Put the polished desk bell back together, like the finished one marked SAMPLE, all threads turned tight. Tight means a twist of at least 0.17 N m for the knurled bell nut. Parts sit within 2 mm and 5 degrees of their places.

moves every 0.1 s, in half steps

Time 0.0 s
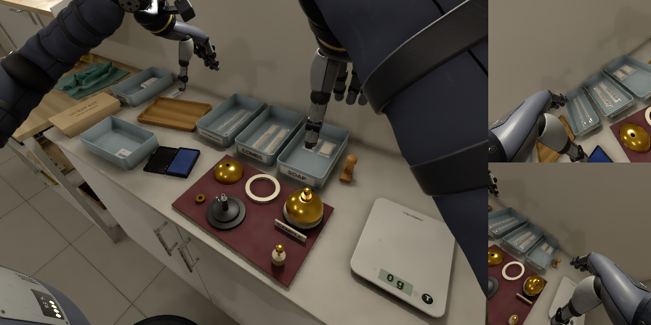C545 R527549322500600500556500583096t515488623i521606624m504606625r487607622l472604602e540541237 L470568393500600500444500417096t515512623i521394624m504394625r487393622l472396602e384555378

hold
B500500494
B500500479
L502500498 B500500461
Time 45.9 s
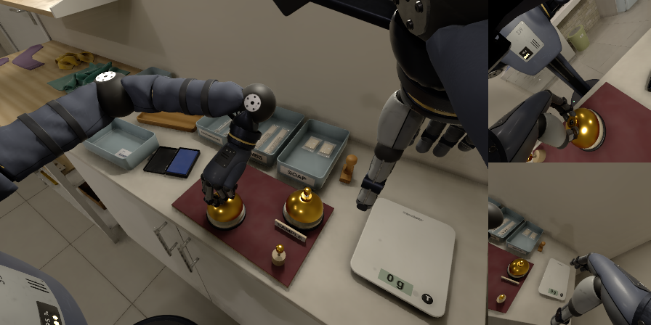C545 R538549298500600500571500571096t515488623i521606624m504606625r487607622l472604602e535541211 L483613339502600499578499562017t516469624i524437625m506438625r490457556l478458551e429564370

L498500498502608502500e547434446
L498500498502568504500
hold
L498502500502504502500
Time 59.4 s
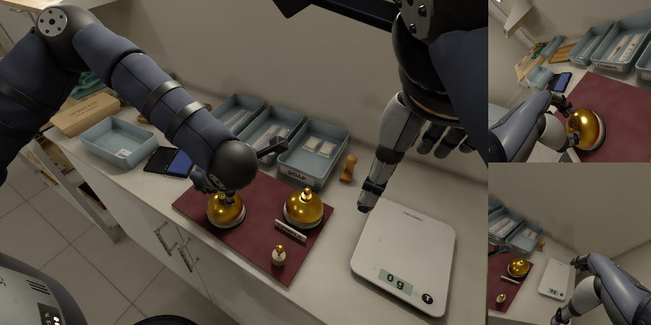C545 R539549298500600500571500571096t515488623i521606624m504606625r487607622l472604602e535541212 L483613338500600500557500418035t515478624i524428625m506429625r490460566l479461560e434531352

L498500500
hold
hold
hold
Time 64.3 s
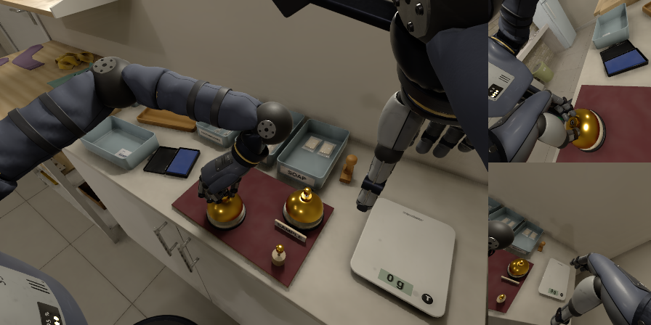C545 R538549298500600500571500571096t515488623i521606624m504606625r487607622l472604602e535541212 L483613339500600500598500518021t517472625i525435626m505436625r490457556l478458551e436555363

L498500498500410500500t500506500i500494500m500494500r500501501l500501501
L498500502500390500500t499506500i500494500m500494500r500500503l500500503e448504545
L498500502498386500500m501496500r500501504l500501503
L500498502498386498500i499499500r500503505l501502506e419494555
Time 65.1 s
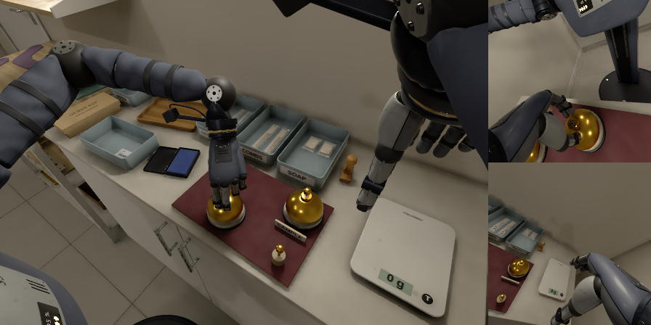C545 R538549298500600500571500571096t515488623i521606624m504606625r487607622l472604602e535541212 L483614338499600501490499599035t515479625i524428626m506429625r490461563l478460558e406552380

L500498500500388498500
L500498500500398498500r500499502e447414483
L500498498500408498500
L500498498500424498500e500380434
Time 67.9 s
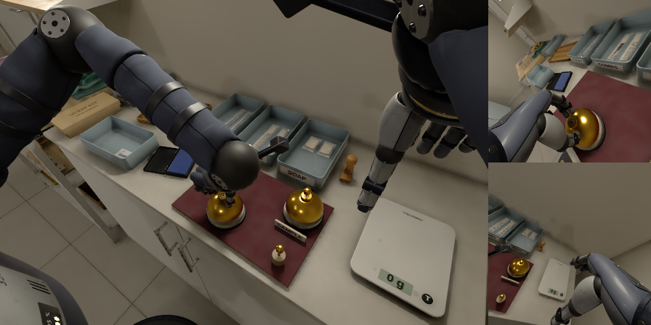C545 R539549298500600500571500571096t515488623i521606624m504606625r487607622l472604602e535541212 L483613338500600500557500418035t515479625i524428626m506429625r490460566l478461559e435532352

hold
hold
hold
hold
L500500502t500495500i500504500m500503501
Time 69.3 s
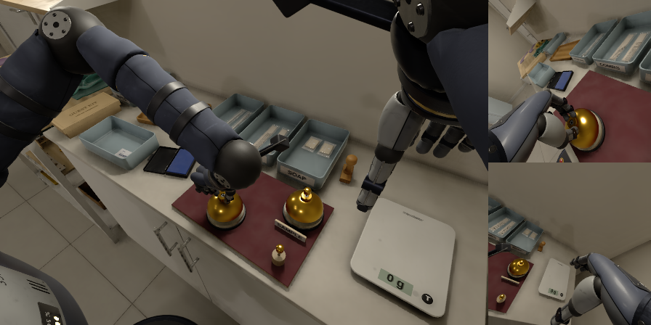C545 R538549298500600500571500571096t515488623i521606624m504606625r487607622l472604602e535541212 L483613339500600500559500419016t515469624i524439625m506437625r490460563l479461556e435532352

L498504500500546500500t503471488i497516494m499516493r500500497l501499498
L500504500500588500500t502474490i497514495m500514494r500500497l500500498e464476521
L500502500498608500500t501478492i497512496m501511495l500500498
L500502500498614500500t500481493i498511496m501510496r500499497l500500498
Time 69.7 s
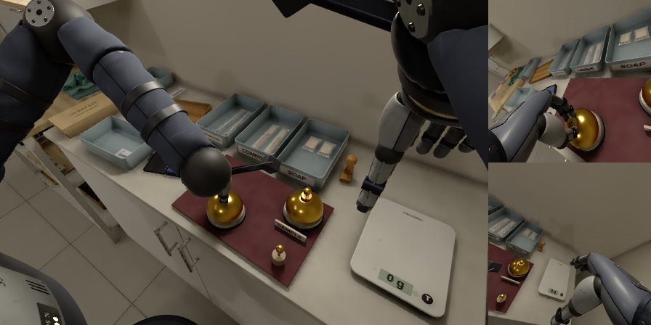C545 R538549298500600500571500571096t515488623i521606624m504606625r487607622l472604602e535541212 L483614338500600500508500400016t516469624i524438625m505438625r490460559l479460553e428528356

L500504500500614500500t500483495i498510497m501509497l500499498e427510568
L500504500500612500500t500484495i499509497
L500504500500612500500m500508497r500499499l500499499
L500504500500612500500t500484495l500499499e406526562
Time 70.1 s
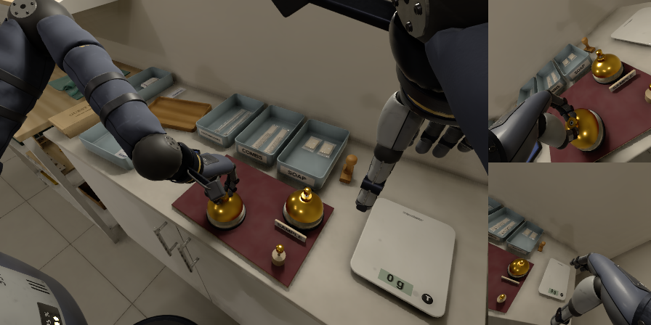C545 R538549298500600500571500571096t515488623i521606624m504606625r487607622l472604602e535541212 L483614339499600500430500428016t516470624i524439625m506438625r490459557l478459551e411531370

L500504500498604500500t500483495r500499499
L500504500498596498500t500481494i498509497m500509496r499499499e428522536
L500504500498584498500t500480493r499499499
L500504500500572500500
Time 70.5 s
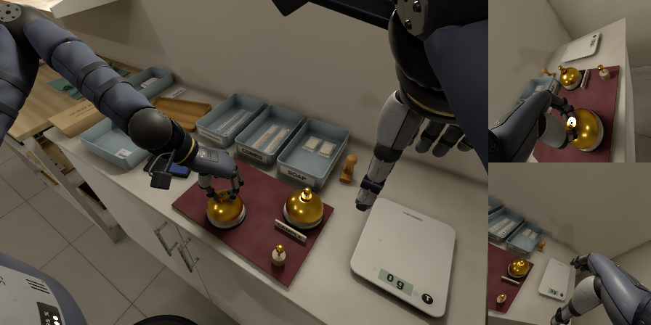C545 R538549298500600500571500571096t515488623i521606624m504606625r487607622l472604602e535541212 L483614339500600500400500492016t515470624i524439625m506438625r490458556l478459551e395535377

L500504500498564500500t501479493i498510497r500499500
L502502500498560500500t501478493m500510496e484542521
L502502500498562500500e487580533
L502504500498566500500t501479493e495608536
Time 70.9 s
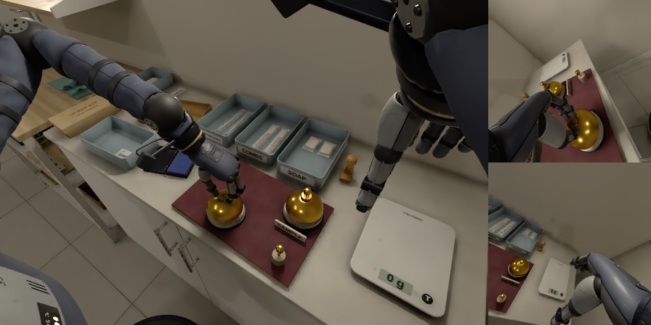C545 R538549298500600500571500571096t515488623i521606624m504606625r487607622l472604602e535541212 L483614339500600501408500538016t515470624i524440625m507438625r490457556l478458551e392545382

L502504500498568500500t501480494i498509497m499509497e508612527
L502504500500578500500t501481494i498508497m499508497e531616513
L500504500500594500500t500482494
L500504500498604502500t499483494m500507497
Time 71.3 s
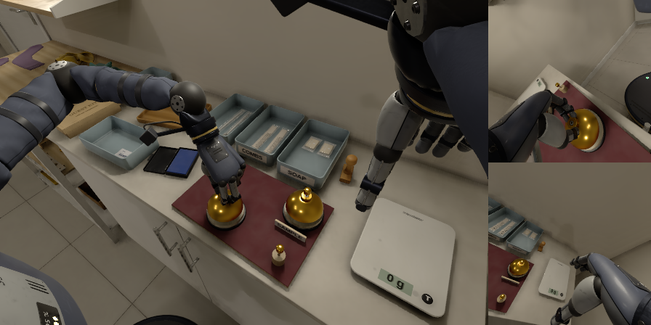C545 R538549298500600500571500571096t515488623i521606624m504606625r487607622l472604602e535541212 L483614339501600501445499584016t516470624i524439625m506439625r490457556l478459551e397567385

L502504500498610502500t499482494
L502504498500614502500t500480494i498510497m500509497
Re500500502 L500504498500614502500t500478492i498511496m500510496e599494455
L500504498500598502500t500477492i498512496
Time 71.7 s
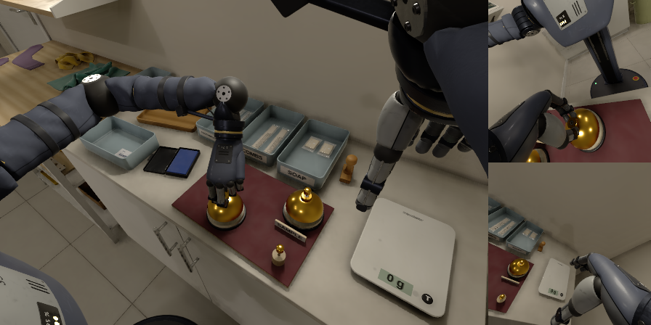C545 R538549298500600500571500571096t515488623i521606624m504606625r487607622l472604602e535541212 L483614339501600500525500597016t516470624i524439625m506439625r490457556l478459551e417570378

L500502498500568502500t499478492i498511496m500509496
L500502500500546502500t499479493e534496477
L500504500500538502500
L500502498500536500500e524490482
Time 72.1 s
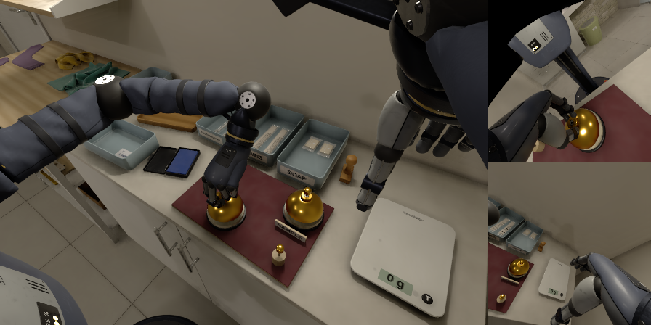C545 R538549298500600500571500571096t515488623i521606624m504606625r487607622l472604602e535541212 L483614339500600500562500578016t516470624i524439625m506439625r490457556l478459551e426569373

L500502498500536500500t498480494i498510497m500508497e524480482
L500502500502536502500e524472480
L500502500502536502500e522470480
L500504498500538500500t497482494e520470480
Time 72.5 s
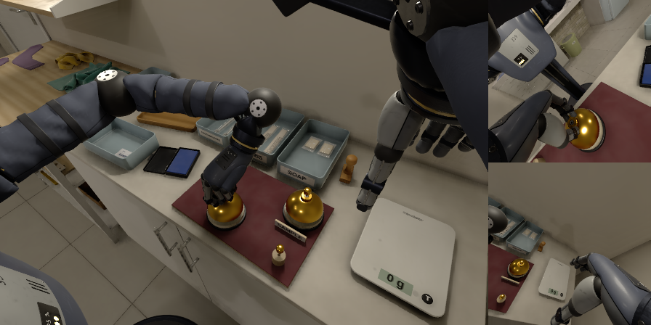C545 R538549298500600500571500571096t515488623i521606624m504606625r487607622l472604602e535541212 L483614339500600500581500559016t517470624i524438625m506439625r490457556l478459551e431564369

L500502500500538500500t497483494i498510496m500506497e518468480
L498502502500536500500t495484495i498510497m501505498
L498502500500536500500t495485495i498509497e516482483
L500502500502536500500t497484495i498509497e514474481
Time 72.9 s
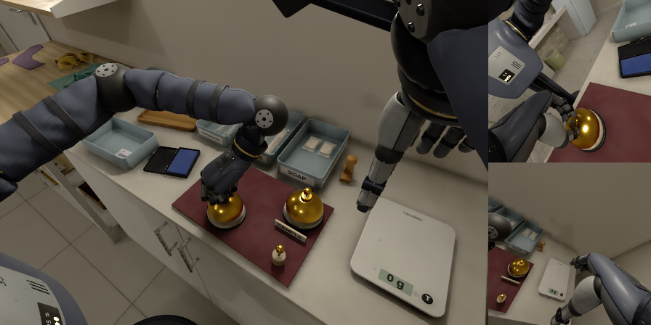C545 R538549298500600500571500571096t515488623i521606624m504606625r487607622l472604602e535541212 L483614338501600499594500535016t516470624i524438625m506439625r490457556l478459551e434559365

L500502500502536502500e514472479
L500502500500530502500
L500502502500516500500
hold
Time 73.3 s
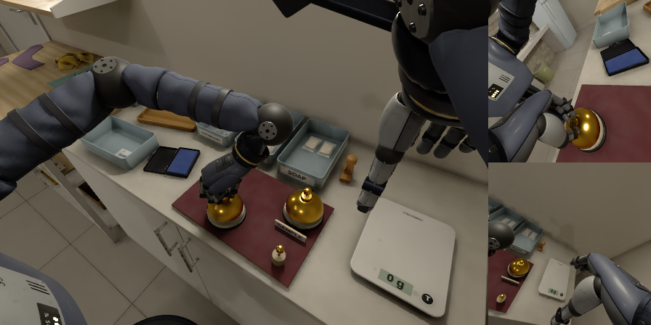C545 R538549298500600500571500571096t515488623i521606624m504606625r487607622l472604602e535541212 L483614338500600500599500516017t517470624i524438625m506440625r490457556l478458551e436555363

Lt495483494
hold
Lt497490497i499506498m500503499
L500500502t500499500i500501500m500501500
Lt500501500i500499500m500499500
L500498502t499503500i500497500m500497500
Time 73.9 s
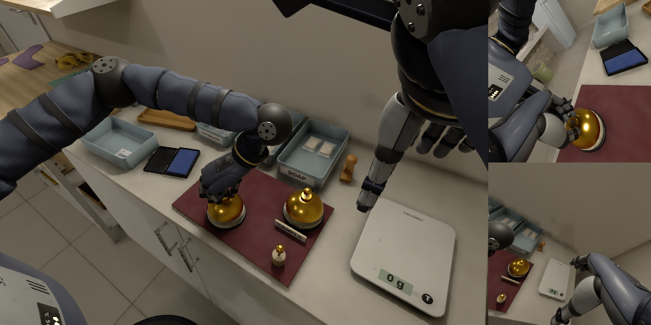C545 R538549298500600500571500571096t515488623i521606624m504606625r487607622l472604602e535541212 L483614338500600500599500516019t518472625i524437626m506439625r490457556l478458551e436555363

L500498502500480500500t499503500i500496500m500496500
L498500500500440500500t499507500i500493500m500491500r500501502l500501501
L498500500500408500500t499505500i500494500m500491500r500503503l500501504e463506535
L498500502500396500500t499503500m500494500r500502506l501502504
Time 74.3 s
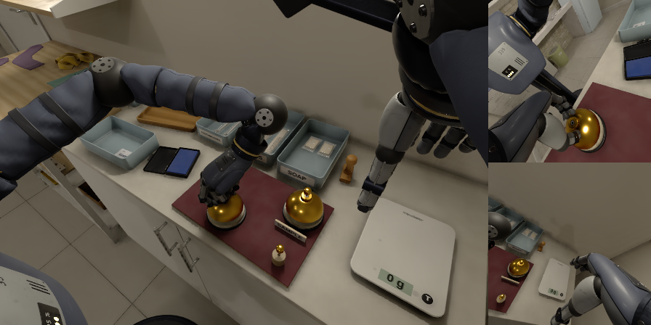C545 R539549298500600500571500571096t515488623i521606624m504606625r487607622l472604602e535541212 L483614338500600500585500552033t517478625i524430626m506430625r490459558l478459552e432556367

L498498500500394500500t499501500r500501505l501501505e435496548
L498500500498394498500t499500500r500501504l500500502
L500498500498412498500r500501503l500500502e430492542
L500498500498446500500r500500502l500500502
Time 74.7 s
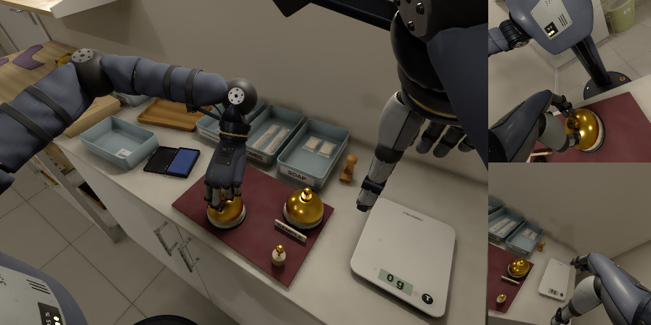C545 R538549298500600500571500571096t515488623i521606624m504606625r487607622l472604602e535541212 L483614339500600501533499594035t516478625i524428626m506428625r490460563l478460556e417555376

L500498498498476500500r500500502
L500500498r500499502l501500502
hold
L500500500500500500500
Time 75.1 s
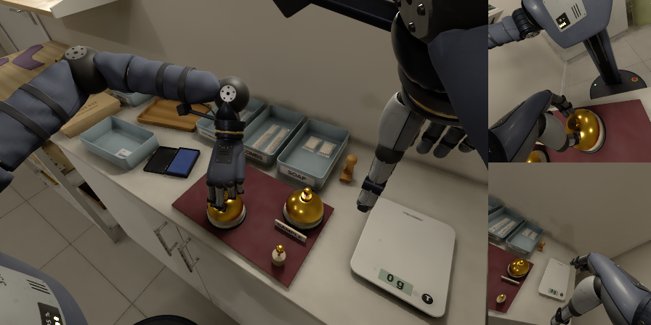C545 R539549298500600500571500571096t515488623i521606624m504606625r487607622l472604602e535541212 L483614338500600500517500599035t516478625i524428626m506428625r490460566l479461559e415555377

hold
hold
hold
Lt499492500i500508500m500507500
Lt500496500i499502500m500502500
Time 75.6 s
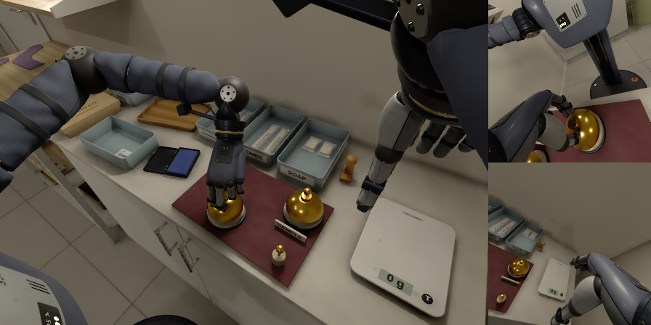C545 R538549298500600500571500571096t515488623i521606624m504606625r487607622l472604602e535541212 L483614338500600500516500599031t515476625i524430626m506430625r490460566l479461559e415555377

L500500502t501483496i499509498m500508498r500500498l500500499
Lt500495500i500506500m500505500r500500499l500501500
Lt500502500i500504500
Lt500499500i499500500m500499501r500500501l500500501
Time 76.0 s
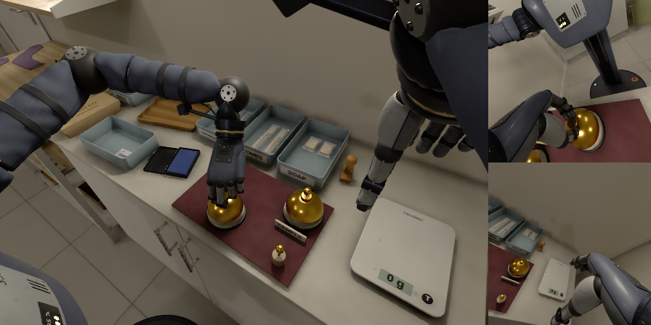C545 R538549298500600500571500571096t515488623i521606624m504606625r487607622l472604602e535541212 L483614339500600500517500599020t515471624i524437626m506436625r490460565l479461559e415555377

Lt502481494i499507497m500506497r500500499l500499499
Lt504465485i498515494m499514493r500500497l501500497
Lt505459479i498519492m499518491l501500497
Lt505461480r500500497l501500497
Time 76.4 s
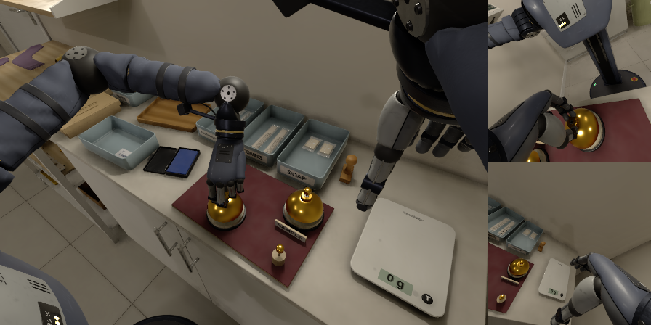C545 R538549298500600500571500571096t515488623i521606624m504606625r487607622l472604602e535541212 L483614339500600500517500599015t515468623i524438625m506437624r490460563l479461557e415555377

Li496520492m499518491r500500497
Lt505463481i496518493m499517492l500500498
Lt505466484i496517494m500516493r500500497l500500498
Lt504469486i497516494m501514494l500499498
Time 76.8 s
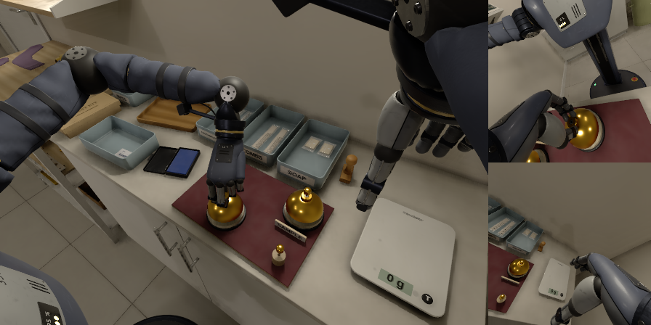C545 R538549298500600500571500571096t515488623i521606624m504606625r487607622l472604602e535541212 L483614339500600500516500599015t515468623i524438625m505437624r490460560l479461554e415555377

Lt504471488i497515495m500513495r500499497l500499498
L498500498t503473489i498514495m499512495l500499498
Lt503475491i498513496m499511496
L500504498t503476491i498511496m500509496r499499499l500499499
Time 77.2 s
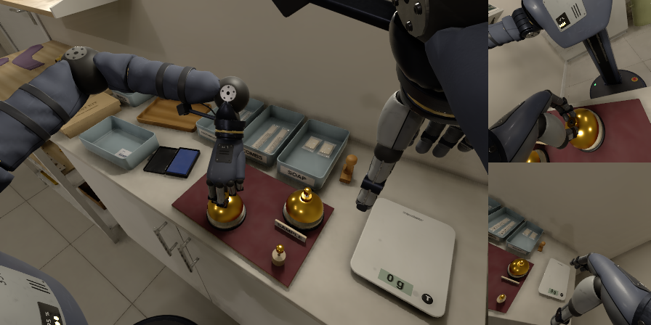C545 R538549298500600500571500571096t515488623i521606624m504606625r487607622l472604602e535541212 L483614339500600500517500599016t515469624i524438625m505438624r490459557l478459552e415555377

L500504498500506500500t503477491
L500504498500520500500t503478492m500508497r500499499l500499499
L500504498500532500500t503475490i498512496m500509496r500499499e523500486
L498504500500536500500t502473489i498513496m500510496r500498499
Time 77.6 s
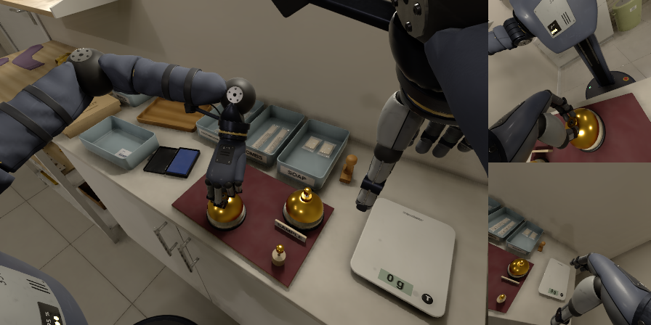C545 R538549298500600500571500571096t515488623i521606624m504606625r487607622l472604602e535541212 L483614339500600499533500595016t517469624i523437625m506438624r490458556l478458551e418556376

L498504500502536500500t501472489m500510496
L498504500502536500500t500471488i498515495
L498504500500536500500t499471488
L496504500500536502500t498472489e526500482
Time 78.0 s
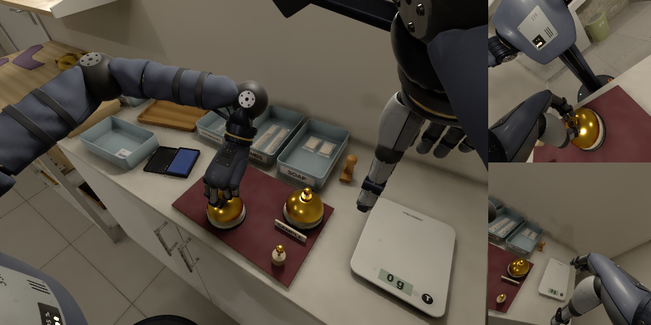C545 R538549298500600500571500571096t515488623i521606624m504606625r487607622l472604602e535541212 L483614338501600499556500583016t519468624i523437625m505439624r490457556l478458551e424557373

L496504502502538502500
L496504502502538500500t496473489i499515495
L496504502500536500500
L496504504500536500500t494475490i498514495m501507497
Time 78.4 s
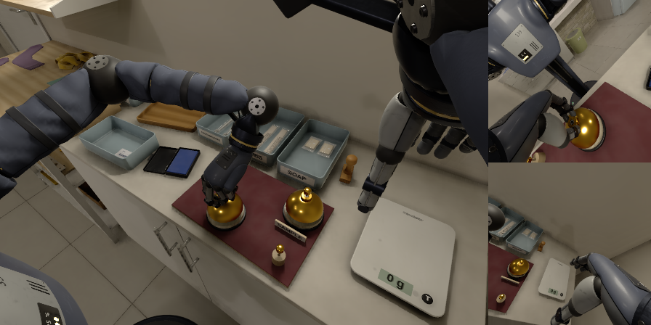C545 R539549298500600500571500571096t515488623i521606624m504606625r487607622l472604602e535541212 L483614338501600499576500566015t520468624i524437625m505439624r490457556l478458551e429557369

L496504504502518502500
L496504504502478502500t493476490e491496507
L496504504500460500500
L496504504500476500500i499513495
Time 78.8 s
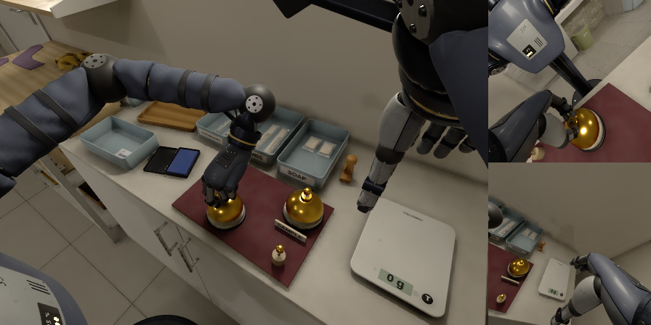C545 R538549298500600500571500571096t515488623i521606624m504606625r487607622l472604602e535541212 L483614339500600500566500575016t516468624i523437625m506438624r490457556l478458551e427556370

L498504502t496475490
hold
Lt498473489i497513496m500510496
Lt498485495i498507498m500506498
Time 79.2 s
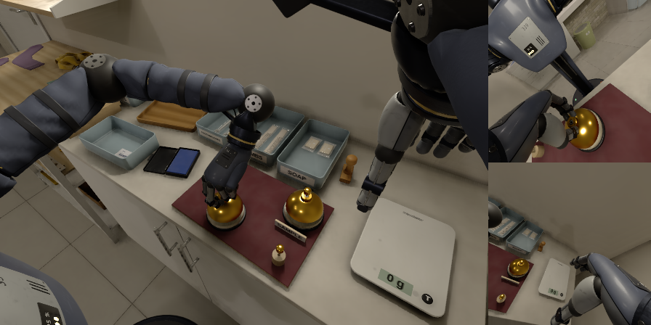C545 R538549298500600500571500571096t515488623i521606624m504606625r487607622l472604602e535541212 L483614339500600500566500576016t516468624i524437625m506437624r490457556l478458551e427557371

L498500502t500499500i500501500m500501500
L498500500t500501500i501499500m500499500
Lt499502500i501498500m500497500
L500500500t499503500i500497500m500496500
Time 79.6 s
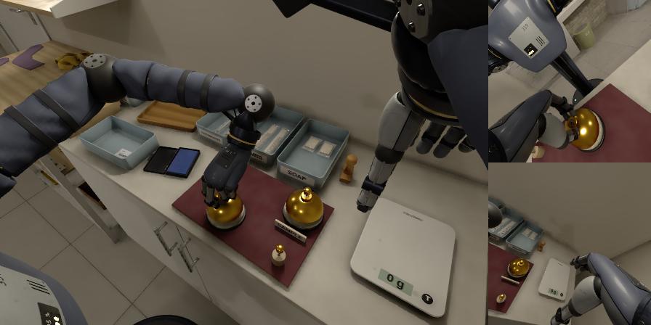C545 R538549298500600500571500571096t515488623i521606624m504606625r487607622l472604602e535541212 L483614339500600500566500575021t516471624i525435625m506435625r490457556l478458551e427557371

Lt499507500i500493500m500492500r500501502l500501501
L500498498500498500500t499507500r500502504l500502504
L500498498500492500500i499496500m500496500r500502507l501502506
L500500500500490500500r500500504l500500504
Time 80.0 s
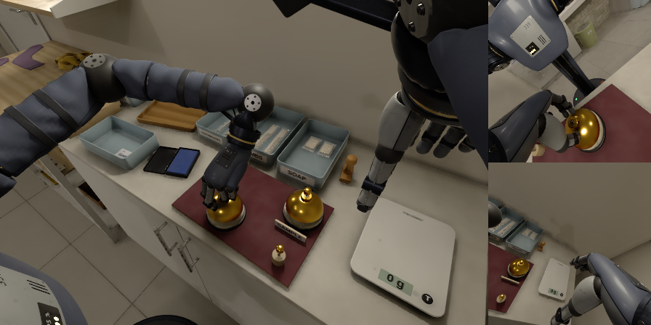C545 R538549298500600500571500571096t515488623i521606624m504606625r487607622l472604602e535541212 L483613338500600500563500578035t515478624i524429625m506428625r490459561l478460555e427557371

Lr500500503l500500502
Lr500500502l500500502
hold
Lr500500502l501500502
hold
Lr500501501
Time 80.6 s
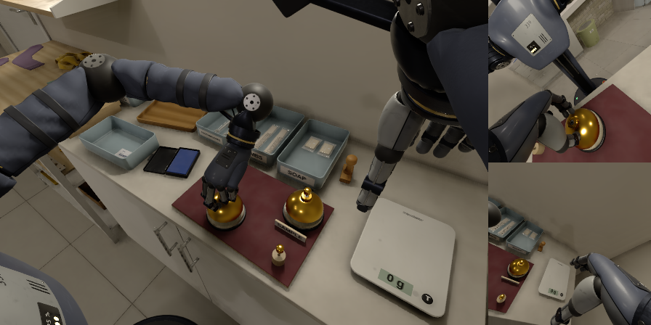C545 R538549298500600500571500571096t515488623i521606624m504606625r487607622l472604602e535541212 L483614338500600500562500578035t515479624i524429625m506428625r490459565l479460559e426557371

Lt500493500i500507500m500506500r500501501l500501501
L498498500t500488500i500511500m500511500r500501501
Lt500496500i500503500m500503500
Lt501485496i499507498m500506498r500500499l501500499
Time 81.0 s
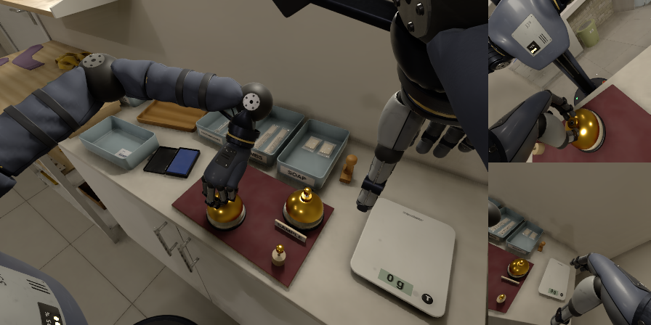C545 R538549298500600500571500571096t515488623i521606624m504606625r487607622l472604602e535541212 L483613338500600500562500578021t515472624i524436625m506435625r490460566l478461559e426557371

Lt503470488i498513495m499512494r500500497l501500497
Lt505460479i497520492m499518491
Lt505462480r500500497l501500497
Lt505462481i497521492m500518492r500500497
